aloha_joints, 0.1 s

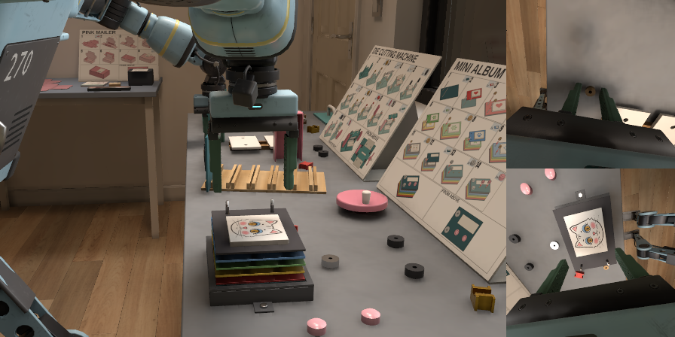R joints 120 36 -105 116 -92 77 -13, 431 -138 128, 1 0 -100, -100 -4 -1, 87. L joints 107 83 -113 74 -82 60 -100, 387 657 12, 0 0 -100, 100 1 0, 34. Torso joints 418. Base. Camera 373 -842 348, 8 96 -27, 100 -8 0
[1.871, 1.443, -1.967, 1.297, -1.436, 1.047, -1.740, 0.31, 2.095, 0.637, -1.837, 2.025, -1.614, 1.342, -0.228, 0.79, 0.418, 0.000, 0.000, 0.000]

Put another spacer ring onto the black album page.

[1.871, 1.443, -1.965, 1.299, -1.437, 1.047, -1.740, 0.31, 2.116, 0.641, -1.815, 2.023, -1.574, 1.368, -0.231, 0.79, 0.418, 0.000, 0.000, 0.000]
